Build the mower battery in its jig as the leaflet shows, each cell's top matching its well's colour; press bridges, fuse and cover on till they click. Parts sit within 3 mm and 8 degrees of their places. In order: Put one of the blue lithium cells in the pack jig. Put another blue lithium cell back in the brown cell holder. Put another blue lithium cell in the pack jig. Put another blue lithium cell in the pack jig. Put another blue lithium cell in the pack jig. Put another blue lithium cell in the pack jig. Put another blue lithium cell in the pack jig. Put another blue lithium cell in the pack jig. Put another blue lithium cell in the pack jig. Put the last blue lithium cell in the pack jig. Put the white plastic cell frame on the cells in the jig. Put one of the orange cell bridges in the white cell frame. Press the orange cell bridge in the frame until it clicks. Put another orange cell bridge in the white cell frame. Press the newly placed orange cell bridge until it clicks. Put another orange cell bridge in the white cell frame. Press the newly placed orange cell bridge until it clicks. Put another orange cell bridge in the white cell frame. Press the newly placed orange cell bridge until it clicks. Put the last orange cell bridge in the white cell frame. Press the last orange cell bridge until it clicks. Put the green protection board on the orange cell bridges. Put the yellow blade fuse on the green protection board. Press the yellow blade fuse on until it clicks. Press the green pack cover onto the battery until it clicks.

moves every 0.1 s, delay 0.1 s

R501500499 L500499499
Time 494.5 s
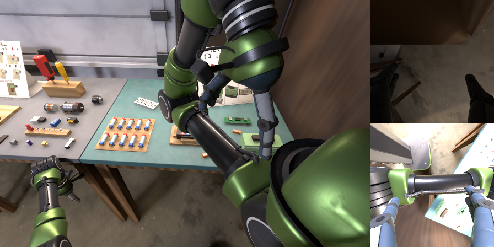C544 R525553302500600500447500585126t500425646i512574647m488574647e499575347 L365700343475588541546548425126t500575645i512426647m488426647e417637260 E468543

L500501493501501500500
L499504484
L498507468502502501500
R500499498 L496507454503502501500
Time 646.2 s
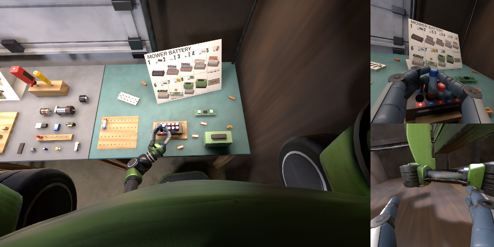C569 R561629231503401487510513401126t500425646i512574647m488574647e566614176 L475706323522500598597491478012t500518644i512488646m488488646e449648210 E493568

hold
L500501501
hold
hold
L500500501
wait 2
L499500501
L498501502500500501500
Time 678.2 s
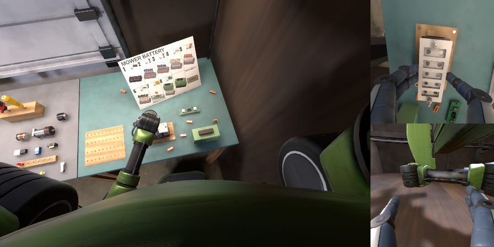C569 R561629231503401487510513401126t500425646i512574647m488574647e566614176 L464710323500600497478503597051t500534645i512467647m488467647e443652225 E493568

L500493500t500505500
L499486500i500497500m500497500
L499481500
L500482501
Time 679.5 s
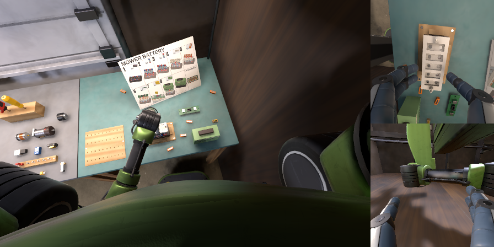C569 R561629231503401487510513401126t500425646i512574647m488574647e566614176 L467703323500600497479503598050t500534645i512467647m488467647e443652226 E493568

L565515497501506500500t500498500i500502500m500502500
L566526495500505500500t500491498i500507498m500507498
L559535494499504500500t500498500i500502500m500502500
L549539494498504500500t500492498i500507498m500507498
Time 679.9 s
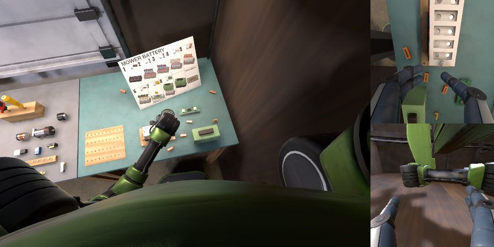C569 R561629231503401487510513401126t500425646i512574647m488574647e566614176 L487707322500600499485501599032t500525645i512476646m488475646e444653232 E493568

L532536495t500500501i500501501m500501501
L517531497t500497500i500503500m500503500
L505520499t500490497i500508498m500508498
Lt500498500i500502500m500502500
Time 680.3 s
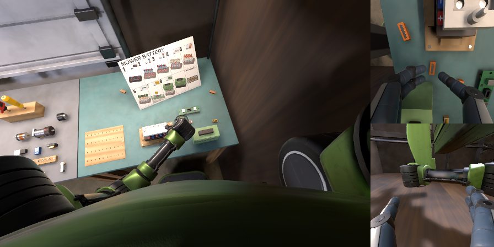C569 R561629231504401487510513401126t500425646i512574647m488574647e566614175 L500719320499600497489503599023t500520645i512480646m488480646e448653239 E493568

Lt500503502i500498501m500499501
Lm500496502
Li500497501
Lt500502500
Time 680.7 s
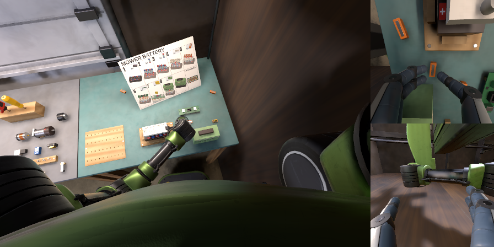C569 R561629231503401487510513401126t500425646i512574647m488574647e566614176 L500722320500600497489503599021t500519645i512481646m488481646e448653239 E493568

hold
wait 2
L499507499
L499514499
L499517499
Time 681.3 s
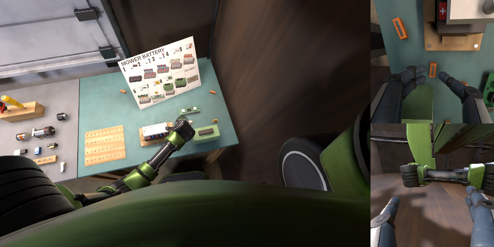C569 R561629231503401487510513401126t500425646i512574647m488574647e566614175 L500723320500600497489503599024t500521645i512480647m488481647e448653239 E493568

L500515500
L500510500
hold
hold
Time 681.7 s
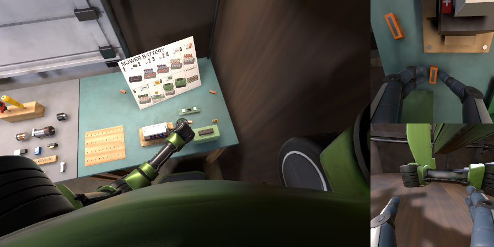C569 R561629231503401487510513401126t500425646i512574647m488574647e566614175 L500728320500600497489503599024t500521645i512480647m488481647e448653239 E493568

hold
L500500500t500496500i500504500m500505500
Lt500495500i500505500
Lt500495500i500505500m500506500
Lt500495500i500505500m500506500
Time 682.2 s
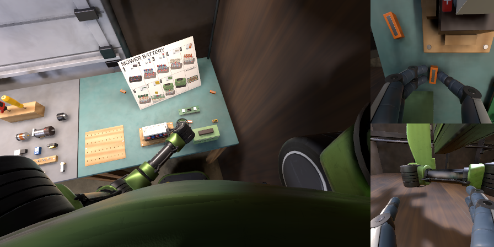C569 R561629231503401487510513401126t500425646i512574647m488574647e566614175 L500728320500600497489503599017t500518645i512483647m488484647e449653240 E493568

Lt500495500i500505500m500506500
Lt500498500i500505500m500506500
L500500500t500498499i500502499m500502499
Lt500494497i500504498m500505497
L500500501t500490496i500506497m500507497
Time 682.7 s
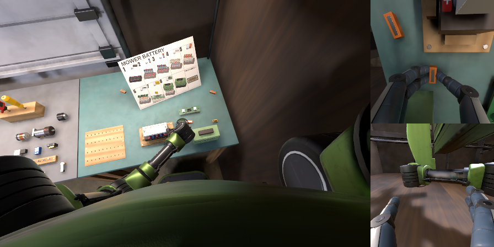C569 R561629231503401487510513401126t500425646i512574647m488574647e566614176 L500728320500600497489503599011t500516646i512487647m488488648e449653240 E493568

L500499501t500490496i500507497m500508497
L500497500
L500494500
L499490500500499499500m500508497
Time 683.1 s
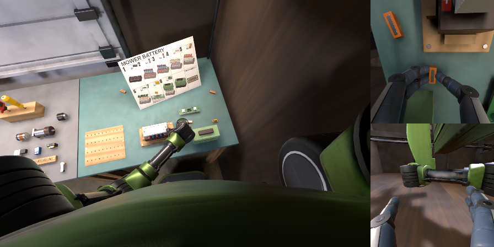C569 R561629231503401487510513401126t500425646i512574647m488574647e566614175 L501728320500600497489503599009t500514645i512487646m488488647e449653240 E493568

L497487501500496497500
L494486503499488492500
L492487506498478487500
L491487509498470483500
